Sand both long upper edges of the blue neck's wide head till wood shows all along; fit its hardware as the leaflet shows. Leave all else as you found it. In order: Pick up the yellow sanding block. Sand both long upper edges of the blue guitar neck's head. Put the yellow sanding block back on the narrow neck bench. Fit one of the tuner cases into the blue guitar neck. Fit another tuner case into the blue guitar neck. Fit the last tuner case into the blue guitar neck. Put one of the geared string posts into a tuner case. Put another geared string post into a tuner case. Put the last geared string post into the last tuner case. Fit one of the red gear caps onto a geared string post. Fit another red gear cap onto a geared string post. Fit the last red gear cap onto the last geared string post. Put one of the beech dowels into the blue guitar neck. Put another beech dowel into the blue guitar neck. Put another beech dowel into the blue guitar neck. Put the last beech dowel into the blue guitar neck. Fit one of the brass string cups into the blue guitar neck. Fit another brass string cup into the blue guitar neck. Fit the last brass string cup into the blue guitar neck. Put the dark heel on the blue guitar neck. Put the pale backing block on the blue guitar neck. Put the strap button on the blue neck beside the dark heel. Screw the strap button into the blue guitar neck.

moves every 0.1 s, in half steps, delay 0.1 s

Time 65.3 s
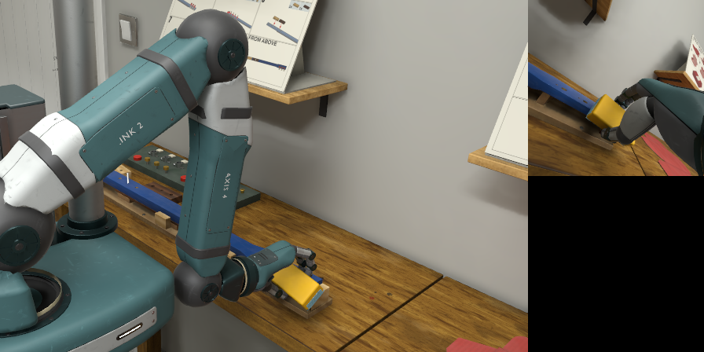C523 R519654489545577545564437543042t513517624i521573625m504574625e484544453

R504504501500500500500
R522504485500506500500
R529504478500508500500
hold
R502504504500500500500
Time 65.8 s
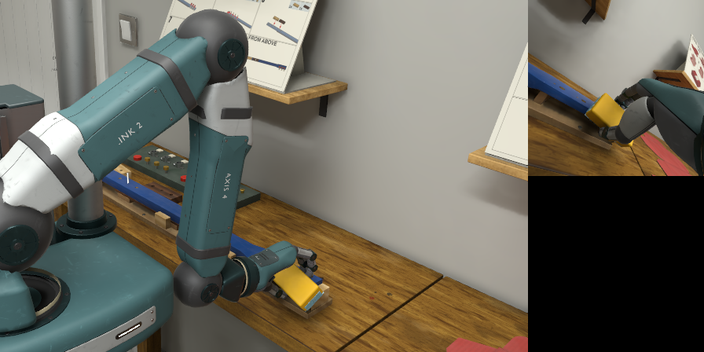C523 R523654486547577544566436541042t518516624i521573625m505573625e486544452

R484504520500494500500
R477504528500492500500
R480504525500492500500
R491504516
R497504509
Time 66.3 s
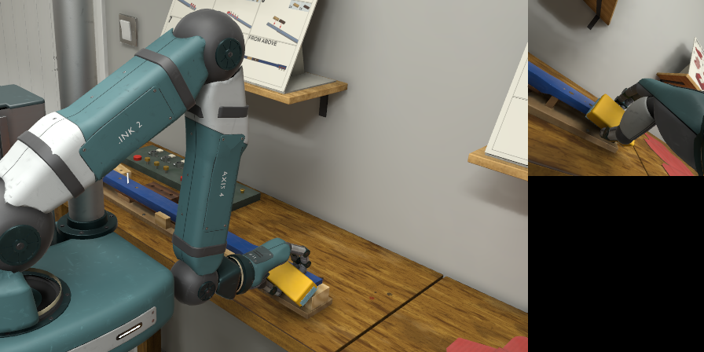C523 R519654490545576546563436544042t515516624i521573625m504574625e484544454

hold
hold
R506504500500502500500
R515504492500504500500
R524504484500506500500
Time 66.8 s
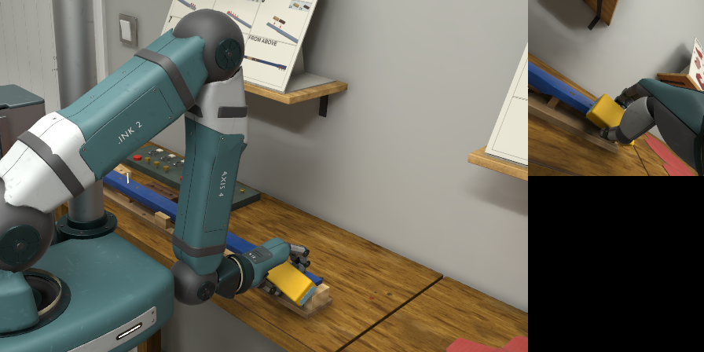C523 R519654489546576546564436543042t517516624i521573625m505573625e484544454

R529504478500508500500
Rt501536489m499488496
R500504506499498501500
R485504522499494501500
R477504528500492500500
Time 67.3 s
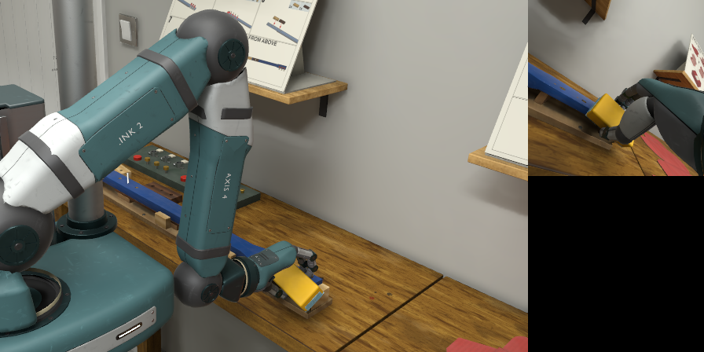C523 R520654488546577545565437543041t514517624i520573625m503574625e485543453

R487504520
R506504500500502500500
R522504485500506500500
R529504478500508500500
hold
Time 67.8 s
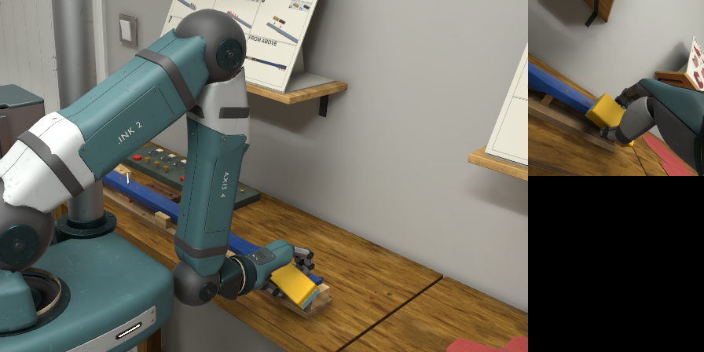C523 R522654487547577544565436541041t517516624i521573625m503573625e485544452

R502504504500498500500t500535489m501488496
R485504522500494500500
R477504528500492500500
hold
R506504500500500500500t506535490m500486496
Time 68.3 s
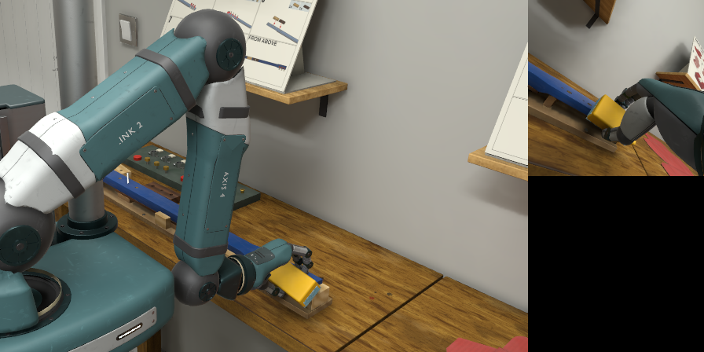C523 R519654490545576546564436543042t512517624i521573625m504575625e484544454

R522504485500506500500
R529504478500508500500
hold
R502504504500498500500
R486504520500494500500
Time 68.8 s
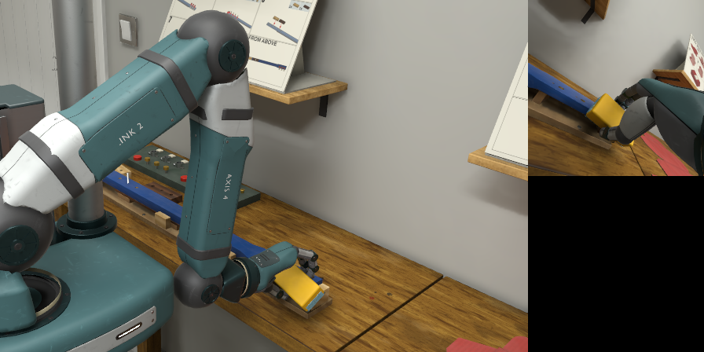C523 R522654487547576544565436541041t515517624i521573625m503574625e485544452

R477504528499492501500
hold
R504504501500500500500
R522504485500506500500
R529504478500508500500
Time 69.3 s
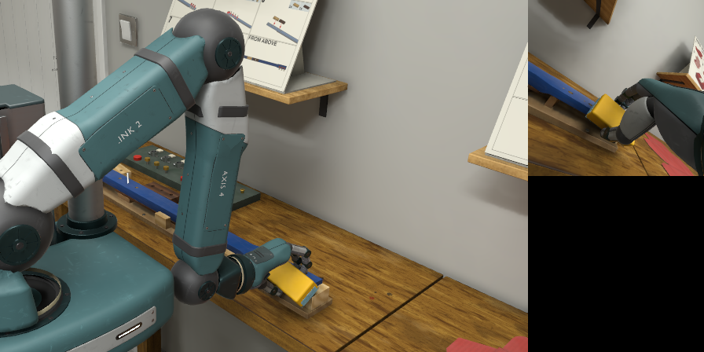C523 R520654488546577545565437543041t516516624i521573625m503574625e484544453

hold
R502504504500498500500
R485504519500494500500
R477504528500492500500
hold
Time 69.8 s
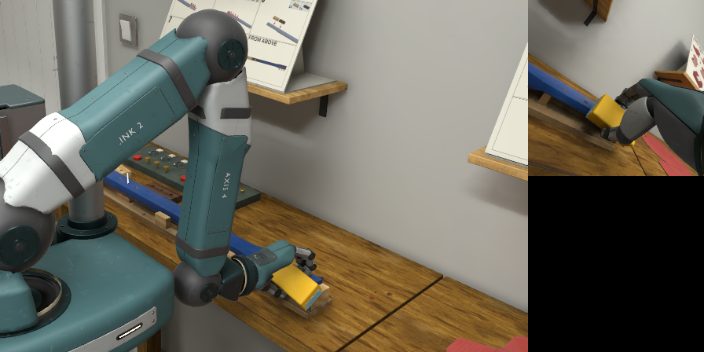C523 R519654490545577546564436543041t514517624i521573625m503574625e484544454

R504504501500500500500
R522504485500506500500
R530504476500508500500
R519504485
R500504506500498500500
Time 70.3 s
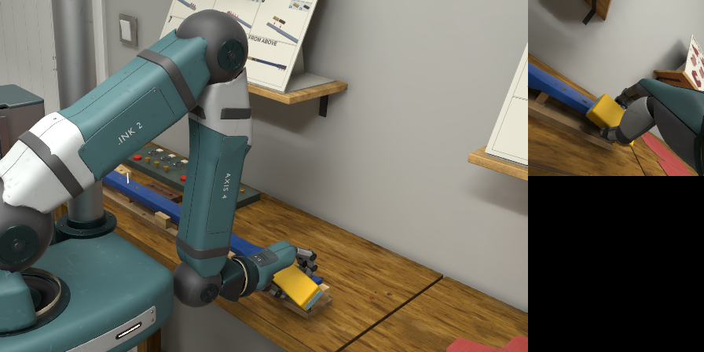C523 R522654487547577544565436541041t516516624i521573625m503574625e485544452

R485504522500494500500
R477504528500492500500
R485504519
R506504500500500500500
R522504485500506500500
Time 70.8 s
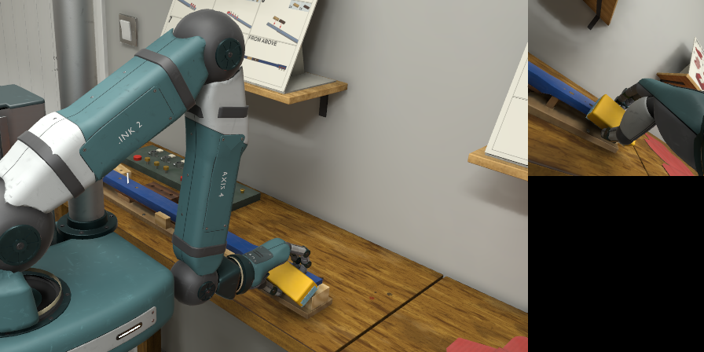C523 R519654489546576546564436543041t515517624i521573625m503574625e484544454

R529504478500508500500
R519504485
R500504506499498501500
R485504522499494501500
R477504528500492500500
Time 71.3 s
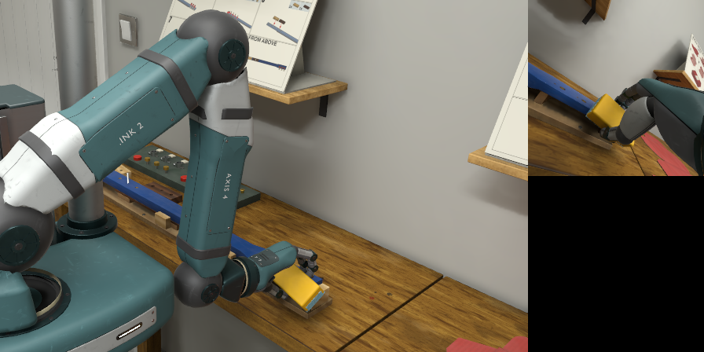C523 R521654488546577545565437542041t514517624i521573625m503574625e485543453

hold
R506504500500502500500
R522504485500506500500
R529504478500508500500
hold
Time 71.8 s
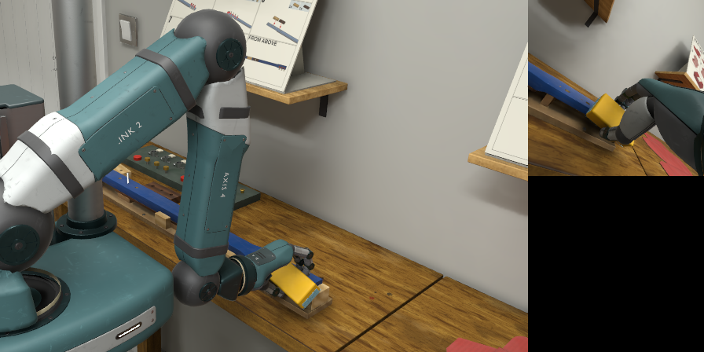C523 R522654487547577544565436541041t516516624i521573625m503573625e485544452

R502504504500498500500
R486504520500494500500
R477504528500492500500
hold
R504504501500500500500
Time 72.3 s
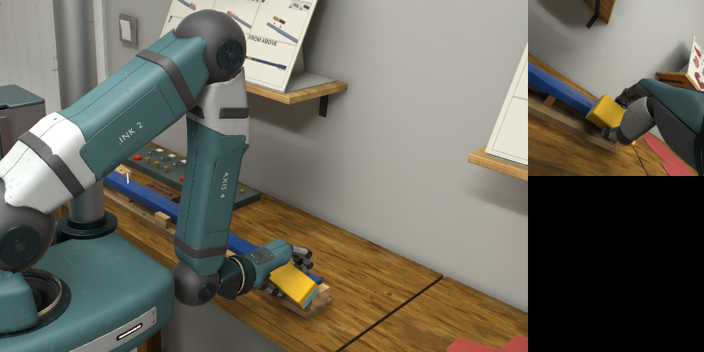C523 R519654490545576546564436543041t513517624i521573625m503574625e484544454

R522504485499506501500
R529504478499508501500
hold
R502504504500500500500
R486504520500494500500
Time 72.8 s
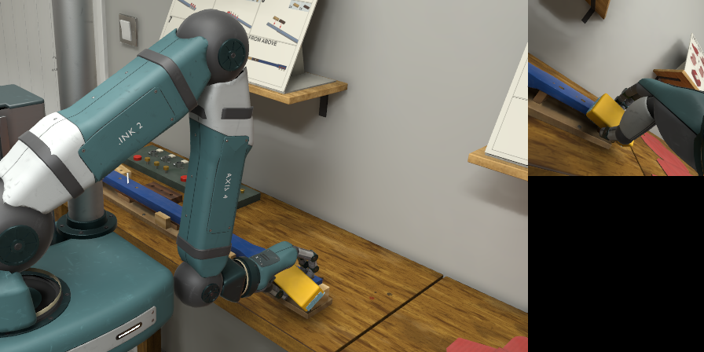C523 R522654487546577544565437541041t515516624i521573625m503574625e485543452

R477504528500492500500
hold
R504504501500500500500
R522504485500506500500
R529504478500508500500
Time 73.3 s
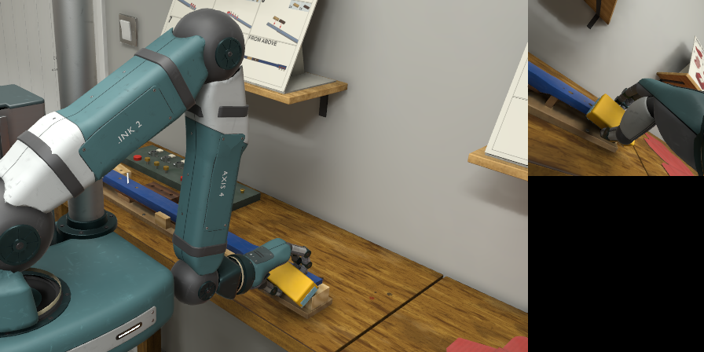C523 R520654488546577545565437543041t516516624i521573625m503574625e484544453

hold
R502504504500498500500
R485504519500494500500t500536489m501488496
R477504528500492500500
hold
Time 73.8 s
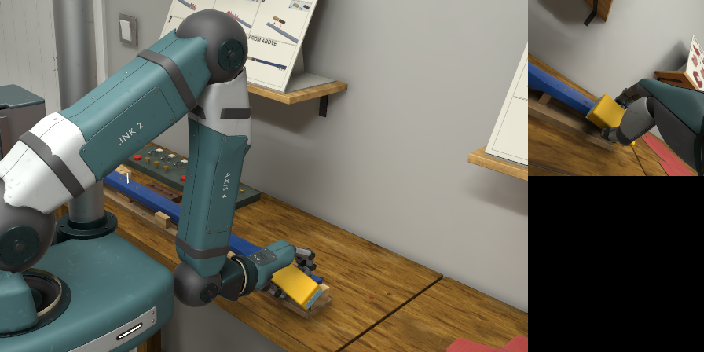C523 R520654489545577545564436543041t512517624i521573625m504575625e484544454

R504504501500500500500t506535490m501486496
R522504485500506500500
R530504476500508500500
R519502485
R500504506500498500500
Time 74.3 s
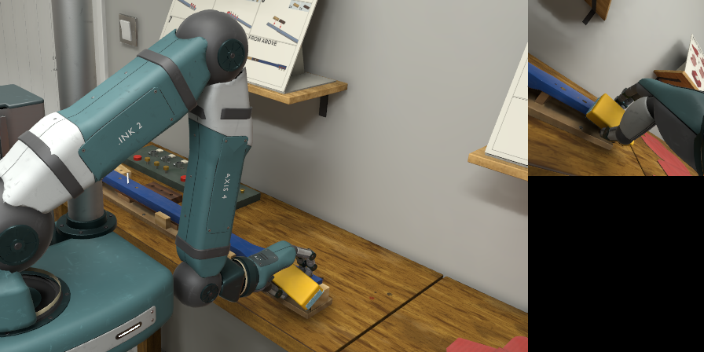C523 R522654487547577544565436541042t515517624i521573625m505574625e485544452

R484504520500494500500
R477504528500492500500
R481504526500492500500
R491504516
R497504509
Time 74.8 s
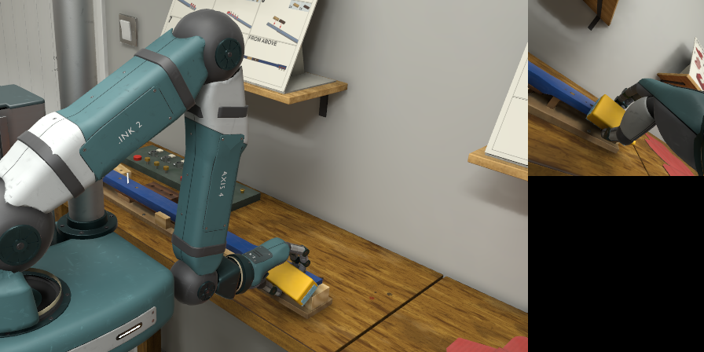C523 R518654490545576546563436544041t513517624i521573625m504574625e484544455

hold
Rt507535490m500486496
R501498501499500501500
R503488491500504503500
R513484477506508505500
R528488461509516508500
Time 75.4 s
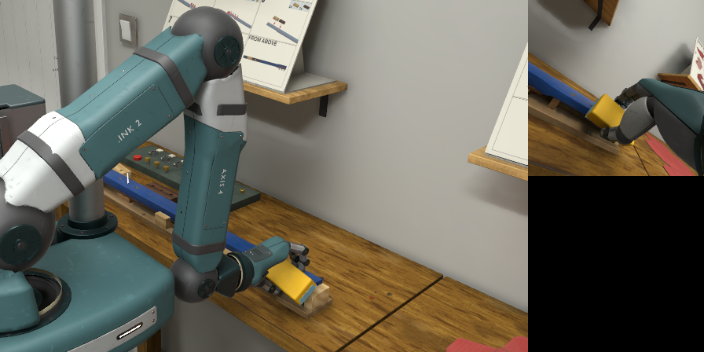C523 R519653490544577546565437543042t516517624i521573625m504574625e483542453

R536498462509516508500
R528510479506510505500
R517514494503504503500
R507508498
hold
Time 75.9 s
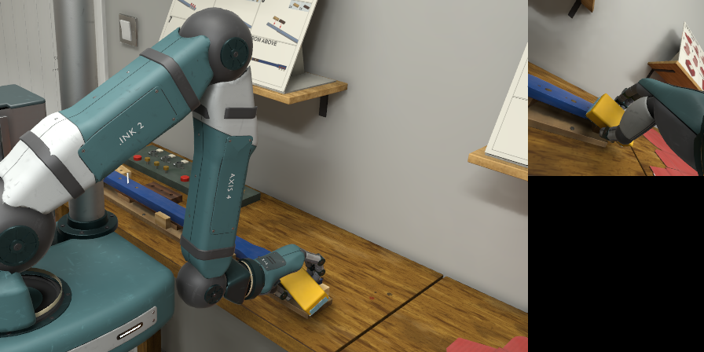C523 R525654484545577546571438533042t516516624i521573625m504574625e487543450

hold
hold
R504500496500502500500
R514502488500504500500
R519504482500506500500
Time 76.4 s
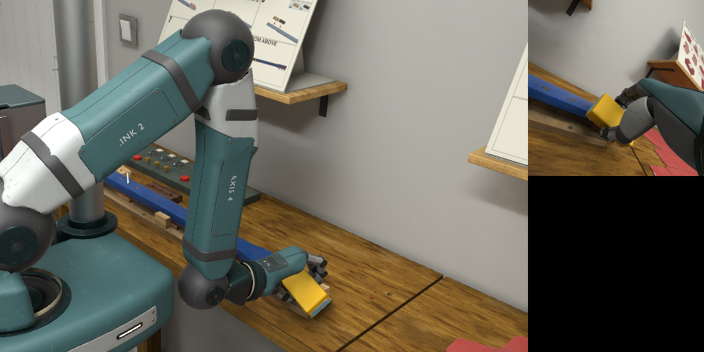C523 R526654483545577545572438532042t517516624i521573625m504573625e487543449

R521502484500506500500t501536490
R514502491
R500502503500500500500
R491504513499496499500
R486504517499494499500
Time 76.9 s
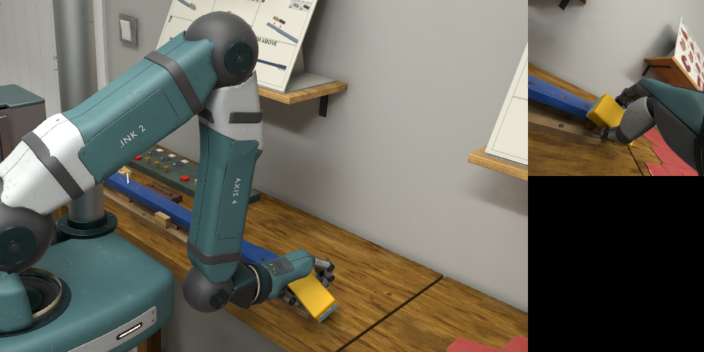C523 R528654482546577545572438531042t514517624i521573625m504574625e488543448

hold
R503504500500500500500
R514506491500504500500t507535490m500486495
R518504487500506500500
R514504491
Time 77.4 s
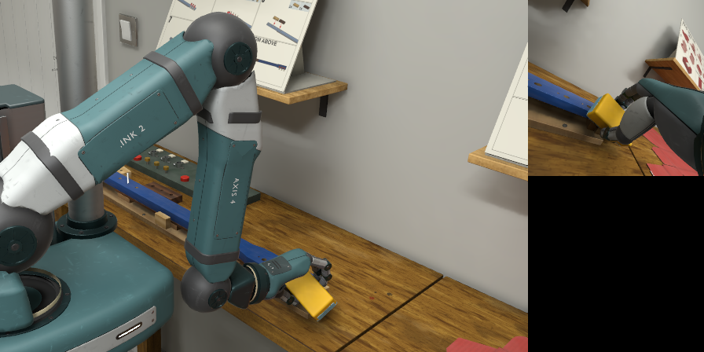C523 R528654481546576545572438531042t516516624i521573625m504574625e488544448

R503504503500500500500
R492502514500496500500
R485502519499494501500
R492504514
R504506501500500500500
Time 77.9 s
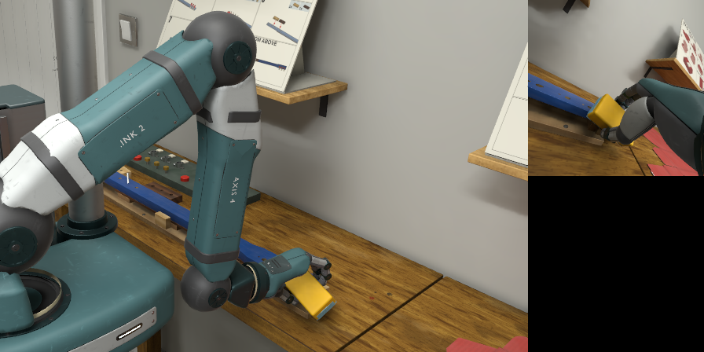C523 R526654483545577545572439533042t514517624i521573625m503574625e487543449

R514506491500504500500
R519504485500506500500
hold
R503504503500500500500
R491502513500496500500
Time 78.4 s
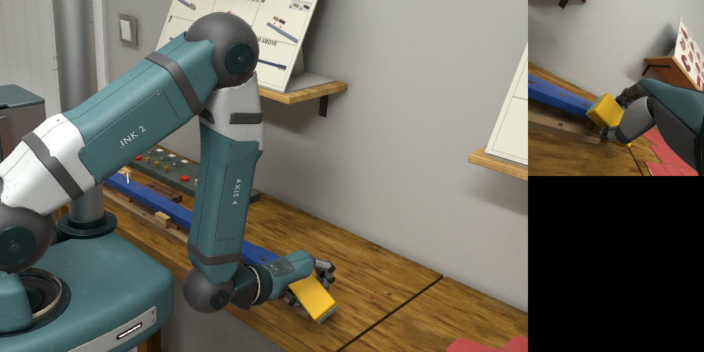C523 R528654481546577545573438531042t516516624i521573625m504573625e488544448

R485502519499494499500
R492504514
R504506501500500500500
R514506491500504500500
R519504488500506500500
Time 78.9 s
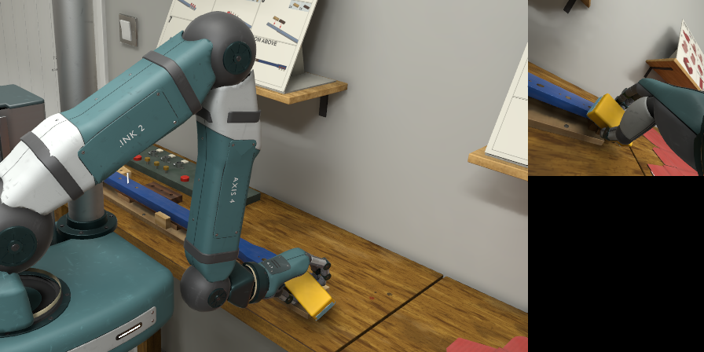C523 R527654482546577545572438532042t517516624i521573625m504573625e488544449

R515504492t501536489
R503504503500500500500
R491502513500496500500
R486504517500494500500
hold
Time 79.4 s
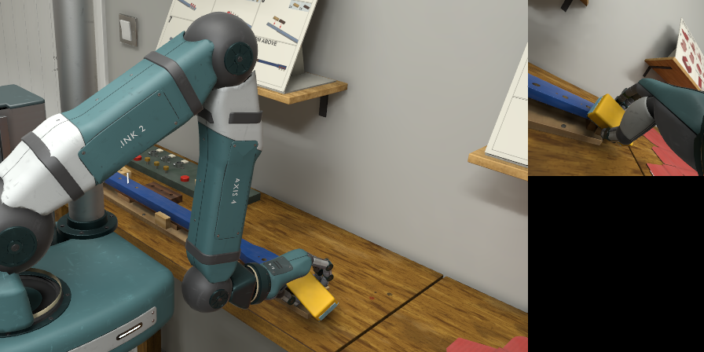C523 R527654483546576546572438532041t512517624i521573625m503575625e488544449

R504506501499500501500
R514506491499504501500t507535490
R518504487500506500500
hold
R503504503499500499500
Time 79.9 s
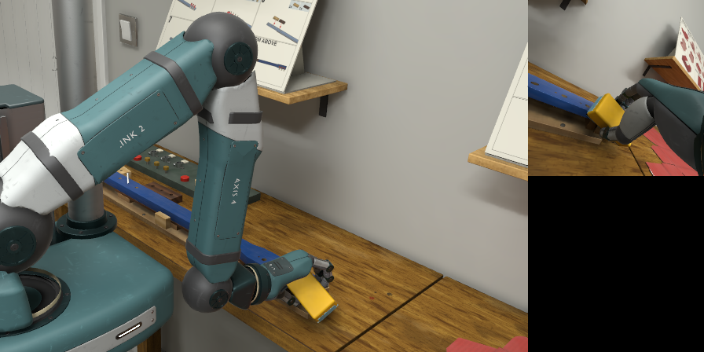C523 R528654481546577545573438530042t516516624i521573625m504574625e489544448

R492502514499496499500
R486502517500494500500
hold
R504506501500500500500
R515506492500504500500
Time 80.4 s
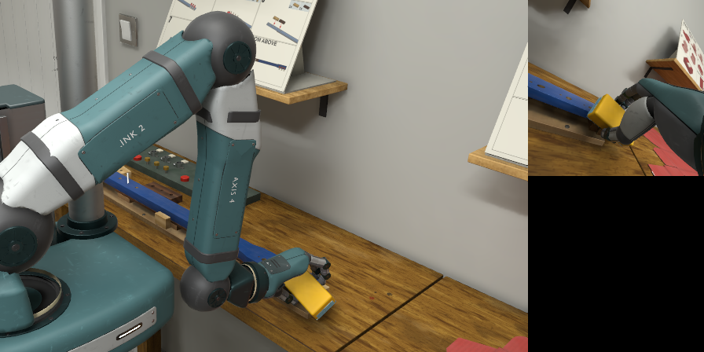C523 R527654482546576545572438532042t514517624i521573625m504574625e488544449

R519504488500506500500
hold
R503504503499500499500
R491502513499496499500
R486504517499494501500
